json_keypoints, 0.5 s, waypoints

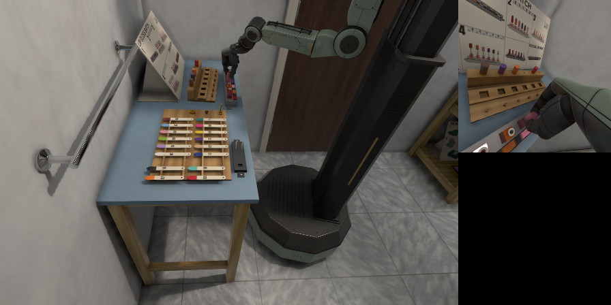R 498 -160 858, 1 1 -100, 71 -70 0, 5, tips 19 39 149, 21 72 150, 8 55 76, -13 52 68. Base. Camera 328 937 1415, 9 -71 -69, -98 -18 6
{"arm": {"points": [497.3, -160.9, 978.0, 489.1, -150.9, 858.1, 506.9, -168.4, 858.0], "thumb": [19.5, 39.2, 148.8], "index": [21.1, 72.0, 150.3], "middle": [8.1, 54.5, 75.8], "ring": [-13.4, 52.0, 67.8]}, "base": [0.0, 0.0, 0.000]}

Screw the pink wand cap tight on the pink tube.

{"arm": {"points": [496.8, -160.1, 977.6, 495.9, -150.0, 857.6, 500.2, -169.5, 857.6], "thumb": [22.7, 56.3, 143.7], "index": [24.4, 56.0, 145.5], "middle": [8.0, 54.1, 76.0], "ring": [-13.4, 52.1, 67.8]}, "base": [0.2, 0.0, 0.000]}
